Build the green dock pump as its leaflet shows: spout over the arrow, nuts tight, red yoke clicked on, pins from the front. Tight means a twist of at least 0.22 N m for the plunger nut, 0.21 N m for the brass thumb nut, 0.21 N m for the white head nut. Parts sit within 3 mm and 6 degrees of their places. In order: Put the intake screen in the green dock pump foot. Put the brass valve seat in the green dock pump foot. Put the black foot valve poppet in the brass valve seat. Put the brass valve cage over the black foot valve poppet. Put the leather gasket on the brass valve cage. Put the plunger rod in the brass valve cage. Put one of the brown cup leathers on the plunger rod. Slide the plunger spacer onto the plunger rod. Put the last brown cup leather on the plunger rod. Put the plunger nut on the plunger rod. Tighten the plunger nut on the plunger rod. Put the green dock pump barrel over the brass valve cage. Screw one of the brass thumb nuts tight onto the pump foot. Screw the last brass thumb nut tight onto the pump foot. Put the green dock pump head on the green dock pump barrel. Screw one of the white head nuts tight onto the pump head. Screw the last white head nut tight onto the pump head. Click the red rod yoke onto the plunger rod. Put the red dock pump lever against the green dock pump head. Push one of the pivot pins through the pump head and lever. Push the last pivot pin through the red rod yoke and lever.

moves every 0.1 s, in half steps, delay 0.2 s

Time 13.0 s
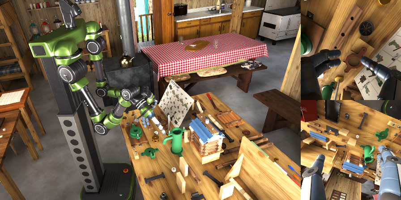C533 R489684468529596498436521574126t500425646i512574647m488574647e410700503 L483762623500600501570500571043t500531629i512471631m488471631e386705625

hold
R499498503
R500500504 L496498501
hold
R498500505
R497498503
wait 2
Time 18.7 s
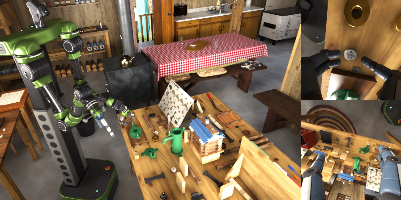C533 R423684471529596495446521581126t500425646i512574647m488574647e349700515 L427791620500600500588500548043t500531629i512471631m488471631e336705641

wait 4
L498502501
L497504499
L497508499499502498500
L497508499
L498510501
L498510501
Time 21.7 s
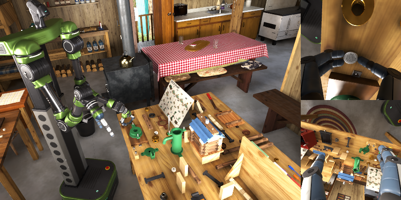C533 R423684471529596495446521581126t500425646i512574647m488574647e349700515 L427795619501600500588500547027t500523629i512478631m488478631e338705640

Lt500499500i500501500m500501500
Lt500495497i500503498m500503498
Lt500491496i500505498m500504497
hold
Lt500493497i500506498m500505498
hold
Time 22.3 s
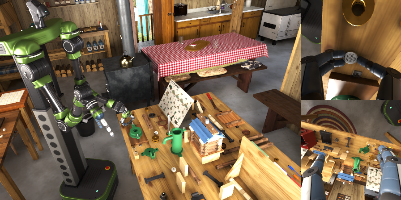C533 R423684471529596495446521581126t500425646i512574647m488574647e349700515 L427795619500600500588500547024t500521629i512479631m488481631e338705640

hold
L498480501m500506497
L500458500501500502500i500507497
L507426497
L517402494502502499500m500507497
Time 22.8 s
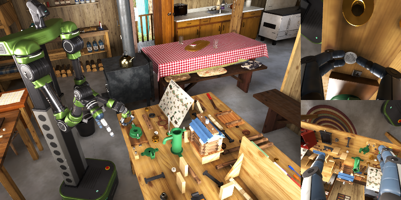C533 R423684471529596495446521581126t500425646i512574647m488574647e349700515 L427794619500600500588500547024t500520628i512479631m488480631e337705640

L540382481505506496500t500493497
L561370464505512492500i500508497
L579372436505518490500t500492496i500509496m500508496
L582384412502524489500
L576416382497528491500
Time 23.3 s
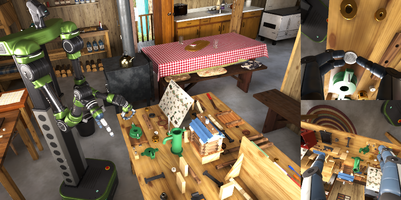C533 R423684471529596495446521581126t500425646i512574647m488574647e349700515 L434774616503600502590497544023t500520628i512479631m488481631e337705640

L564452363493532494500t500492497
L545494362494532500500
L527526372496530506500
L510548400498526511500
L498554426501522515500
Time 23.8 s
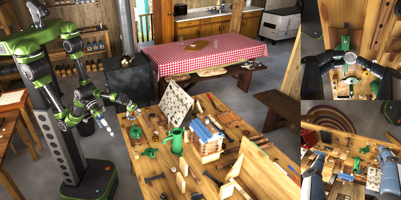C533 R423684471529596495446521581126t500425646i512574647m488574647e349700515 L447762593507600500596493526023t500520628i512479631m488481631e351705634

L495542457
hold
hold
hold
hold
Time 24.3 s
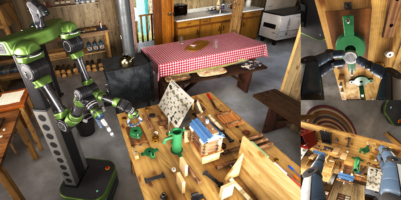C533 R423684471529596495446521581126t500425646i512574647m488574647e349700515 L448770581500600500599500515023t500520628i512479631m488481631e359704627

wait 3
L498498501
hold
hold
L499516498494500507500t500493497m500508495
L502534495488500513500
L502546493488500513500
L502546495491500510500
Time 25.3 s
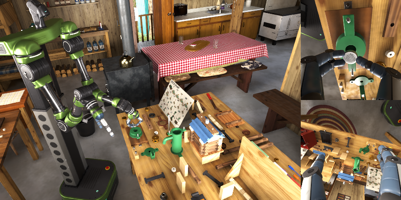C533 R423684471529596495446521581126t500425646i512574647m488574647e349700515 L448771581499600499599501515023t500520628i512479631m488481631e360704627

L501536497
L498528501
L496518501
hold
hold
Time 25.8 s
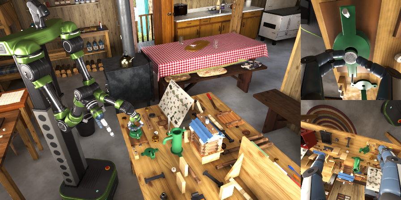C533 R423684471529596495446521581126t500425646i512574647m488574647e349700515 L448779579493600494599508514023t500520628i512479631m488481630e363703626

hold
hold
Lt500493498i500509495
L501502502
L501506502
L501510502
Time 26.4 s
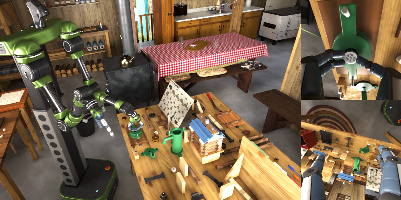C533 R423684471529596495446521581126t500425646i512574647m488574647e349700515 L448780579493600494599508514023t500520628i512479631m488481630e363703625

L501512502
L499498503
hold
hold
hold
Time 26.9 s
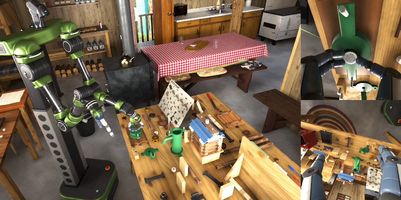C533 R423684471529596495446521581126t500425646i512574647m488574647e349700515 L448781579494600494599507514023t500519628i512479631m488481630e364702625

hold
hold
Lt500496499i500505498m500505498
Lt500499500i500501500m500501500
Lt500501500i500499500m500499500
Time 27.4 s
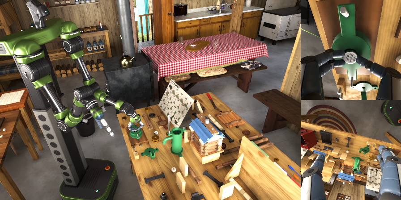C533 R423684471529596495446521581126t500425646i512574647m488574647e349700515 L448781579493600494599508514023t500520629i512479631m488481630e364703625

Lt500503500i500497500m500497500
Lt500504500i500496500m500496500
Lt500505500i500496500m500495500
Li500498500
Lt500504500
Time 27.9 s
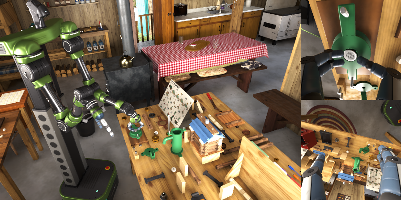C533 R423684471529596495446521581126t500425646i512574647m488574647e349700515 L448781579493600494599508514029t500523629i512476631m488477631e364703625

hold
hold
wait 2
L498468501t500510503i500492502m500492502
L497434503t500519513i500486511m500486511
L492404518498498501500t500515512i500487510
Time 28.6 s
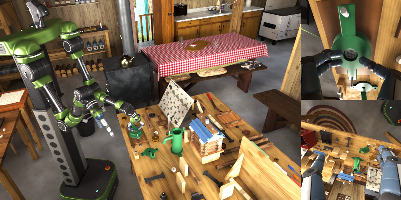C533 R423684471529596495446521581126t500425646i512574647m488574647e349700515 L448781579493600494599508514036t500527629i512474631m488474631e364703625

L482394539498494501500t500507508i500492507m500492508
L471398577503488503500t500500502
L463410612511482507500t500498500m500499501
L454430639520474508500
L447452656524470506500
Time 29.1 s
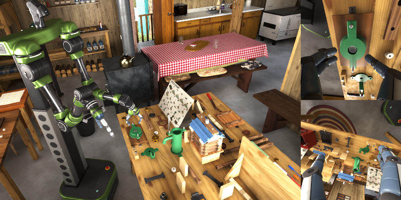C533 R423684471529596495446521581126t500425646i512574647m488574647e349700515 L446763586493600493598508518066t500543641i512460642m488460642e358704629

L439478662525464504500
L433500664522462502500
L426526656516460498500
L422546645511462494500
L419564622502464489500
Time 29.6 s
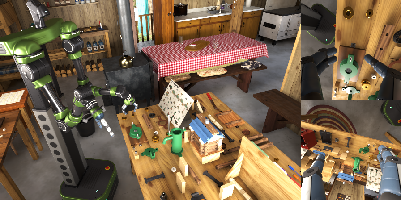C533 R423684471529596495446521581126t500425646i512574647m488574647e349700515 L435757615490599505592507539065t500542641i512460642m488460642e346705637

L422570600497470486500
L428568571490476485500
L440558550490482485500
L457540529492488490500
hold
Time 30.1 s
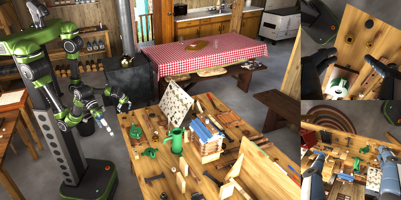C533 R423684471529596495446521581126t500425646i512574647m488574647e349700515 L421768636497600502581501558065t500542641i512460642m488460642e326703641

hold
hold
hold
hold
hold
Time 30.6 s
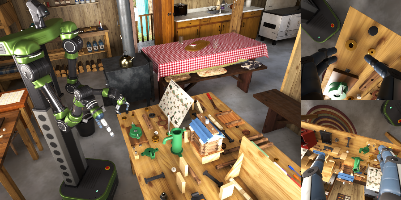C533 R423684471529596495446521581126t500425646i512574647m488574647e349700515 L417772639500600500579500561065t500542641i512460642m488460642e319702641

L498500501499500498500t500505503i500495503m500495502
Lt500516506i500486506m500488505
Lt500525506i500477506m500478506
Lt500526502i500477503m500473502
Li500481499m500480500
Lt500510498i500489498m500488498
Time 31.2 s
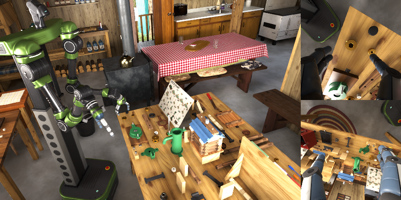C533 R423684471529596495446521581126t500425646i512574647m488574647e349700515 L417772639501600499579500561103t500561647i512441648m488442648e319702641

Lt500504499
hold
L499502503i500499500
L499524503
L501548502501500502500
L501564502
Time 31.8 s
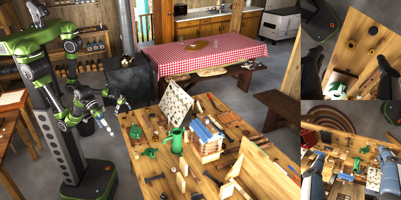C533 R423684471529596495446521581126t500425646i512574647m488574647e349700515 L417772639501600499579500561126t500575645i512426646m488426646e319702641

L501568502
L501564502
L498558501
L498548501
L498538501
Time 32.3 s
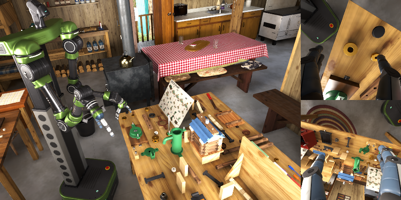C533 R423684471529596495446521581126t500425646i512574647m488574647e349700515 L418783639499600500579501561126t500575645i512426647m488426646e322703641

L498524501
hold
hold
hold
hold
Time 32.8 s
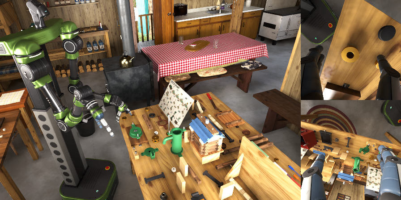C533 R423684471529596495446521581126t500425646i512574647m488574647e349700515 L418790639500600500579500561126t500575645i512426647m488426646e324703640

Lt500495500i500504500m500505500
Lt500494500i500505500m500506500
Li500505500m500506500
Lt500495500i500504500m500505500
Lt500495500i500505500m500505500
Lt500494500m500505500
Lt500495500i500504500m500505500
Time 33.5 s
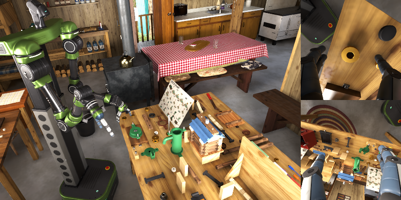C533 R423684471529596495446521581126t500425646i512574647m488574647e349700515 L418791639500600500579500561119t500569645i512432647m488433646e324703640

Lt500495500i500504500m500505500
Lt500495500i500504500m500505500
Lt500495500i500504500m500505500
Lt500495500i500504500m500505500
Lt500495500i500504500m500505500
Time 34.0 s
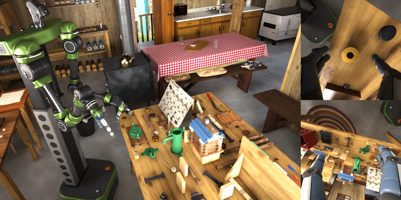C533 R423684471529596495446521581126t500425646i512574647m488574647e349700515 L418791639500600500579500561103t500560645i512439647m488441646e324703640

Lt500495500i500504500m500505500
Lt500495500i500504500m500506500
Lt500495500i500504500m500506500
Lt500495500i500504500m500506500
Lt500495500i500505500m500506500
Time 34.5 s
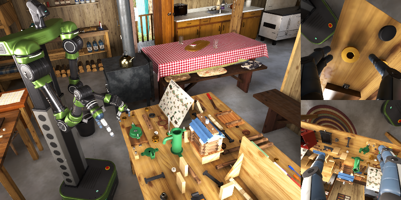C533 R423684471529596495446521581126t500425646i512574647m488574647e349700515 L418791639500600500579500561089t500553645i512445647m488449646e324703640

Lt500495500i500505500m500505500
Lt500495500i500505500m500505500
Lt500495500i500505500m500505500
Lt500495500i500505500m500505500
Lt500495500i500505500m500505500
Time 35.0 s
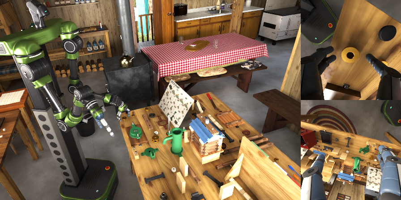C533 R423684471529596495446521581126t500425646i512574647m488574647e349700515 L418791639500600500579500561075t500546645i512451647m488457646e324703640

Lt500495500i500505500m500505500
Lt500495500i500505500m500505500
Lt500495500i500505500m500505500
Lt500495500i500505500m500505500
Lt500495500i500505500m500505500
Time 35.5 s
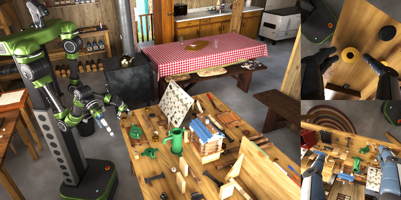C533 R423684471529596495446521581126t500425646i512574647m488574647e349700515 L418791639500600500579500561061t500538645i512458647m488464646e324703640

Lt500495500i500505500m500505500
Lt500495500i500505500m500505500
Lt500495500i500505500m500505500
Lt500495500i500505500m500505500
Lt500498500i500505500m500505500
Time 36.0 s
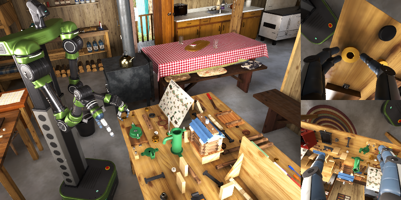C533 R423684471529596495446521581126t500425646i512574647m488574647e349700515 L418791639500600500579500561046t500531645i512465647m488470646e324703640

Lt500501500i500505500m500499500
Li500505500
Li500505500
Li500505500
Lt500496499i500503499m500503499
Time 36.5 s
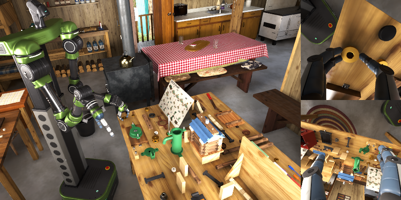C533 R423684471529596495446521581126t500425646i512574647m488574647e349700515 L418791639500600500579500561040t500529646i512472647m488472647e324703640

Lt500491498i500506498m500507499
Lt500490498m500507499
Lt500490498i500507498m500507499
Lt500489497i500509498m500508498
Lt500487496i500510497m500510497
hold
Lt500487496i500512497m500511497
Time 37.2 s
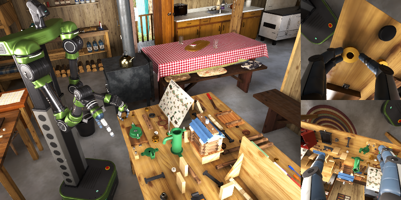C533 R423684471529596495446521581126t500425646i512574647m488574647e349700515 L418791639500600500579501561036t500527645i512474646m488474646e324703640

hold
L498496501
L498480501
L500458500
L507432495502500499500
L519412489503502497500
L544400475506506498500t500485496i500513497m500512497
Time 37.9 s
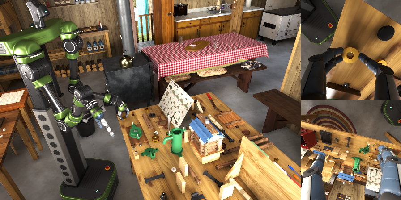C533 R423684471529596495446521581126t500425646i512574647m488574647e349700515 L418789639499600500579501561036t500527645i512474646m488474646e324703641

L571394456507510497500t500483495i500514496m500514496
L589392435507514497500t500481494i500516495m500515495
L595394416506518498500
L588402397501520497500
L579412381499524498500m500515496
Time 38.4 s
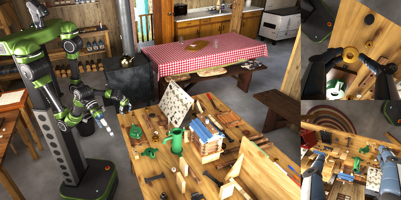C533 R423684471529596495446521581126t500425646i512574647m488574647e349700515 L429768632502600504582496557035t500527645i512474646m488475646e332704641

L567434364495528498500
L556456353491534499500
L542492348490538502500
L530520350489538504500
L518546365491536505500
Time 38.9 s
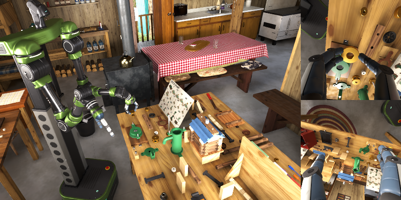C533 R423684471529596495446521581126t500425646i512574647m488574647e349700515 L443755611503600503590496544035t500527645i512475646m488475646e346705637

L513558386495534504500
L507560410499530503500
L505554432503526501500
L503538456
hold
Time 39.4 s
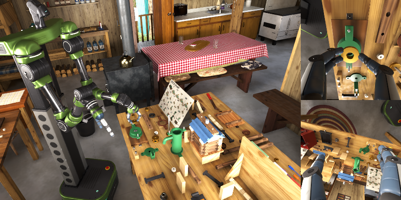C533 R423684471529596495446521581126t500425646i512574647m488574647e349700515 L447762585500600499598500521035t500527645i512475646m488475646e357704629

L499508492500504500500
hold
hold
L499498503
hold
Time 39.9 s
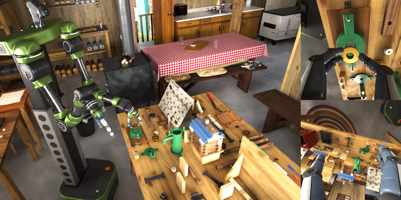C533 R423684471529596495446521581126t500425646i512574647m488574647e349700515 L448768579500600500599500514035t500527645i512475646m488475646e360703627

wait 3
L500514504
L500528504499500503500
L500538506
L500536504
L501530502
